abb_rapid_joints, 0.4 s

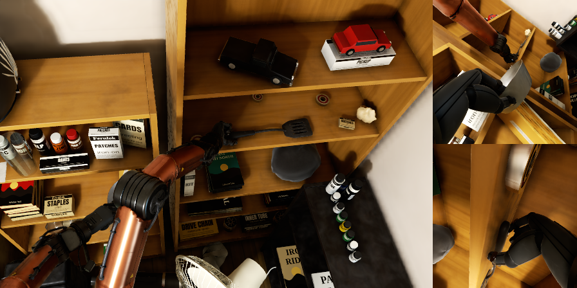R joints 55 27 -33 86 -2 -12 -51, 106 -847 1119, -52 -63 -57, 77 -64 0, 25, tips 12 13 104, 13 65 105, 6 36 63, -9 34 56. L joints -71 56 -15 103 -56 -44 32, 215 -402 1125, -2 -56 -83, 16 82 -55, 0, tips 13 -34 104, 19 -44 106, 5 -43 105, -9 -46 101. Torso joints 204. Camera -170 -172 2214, 23 -48 -85, -82 -57 10
T_ROB_R: MoveAbsJ [55.5,27.3,-33.5,85.8,-2.5,-11.9,-51.1], vmax, fine, tool0;
T_ROB_R: g_MoveTo 24.7;
T_ROB_R: Set_thumb [12.2,13.3,104.2];
T_ROB_R: Set_index [12.7,65.0,105.1];
T_ROB_R: Set_middle [5.6,36.2,62.8];
T_ROB_R: Set_ring [-8.5,33.9,55.9];
T_ROB_L: MoveAbsJ [-71.1,55.9,-14.8,102.5,-56.3,-43.5,32.1], vmax, fine, tool0;
T_ROB_L: g_MoveTo 0.0;
T_ROB_L: Set_thumb [13.4,-33.9,104.1];
T_ROB_L: Set_index [18.6,-43.7,106.0];
T_ROB_L: Set_middle [4.8,-42.8,105.1];
T_ROB_L: Set_ring [-9.5,-46.5,101.2];
Set_torso [204.5];

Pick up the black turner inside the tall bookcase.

T_ROB_R: MoveAbsJ [55.5,27.3,-33.4,85.8,-2.5,-11.9,-51.0], vmax, fine, tool0;
T_ROB_R: g_MoveTo 17.9;
T_ROB_R: Set_thumb [12.2,18.3,104.2];
T_ROB_R: Set_index [12.7,61.0,105.1];
T_ROB_R: Set_middle [5.6,36.2,62.0];
T_ROB_R: Set_ring [-8.5,33.9,56.0];
T_ROB_L: MoveAbsJ [-71.1,55.8,-14.8,102.6,-56.2,-43.6,32.0], vmax, fine, tool0;
T_ROB_L: g_MoveTo 0.1;
T_ROB_L: Set_thumb [17.2,-64.2,86.2];
T_ROB_L: Set_index [15.3,-22.6,94.9];
T_ROB_L: Set_middle [4.4,-32.8,99.1];
T_ROB_L: Set_ring [-9.3,-43.8,100.1];
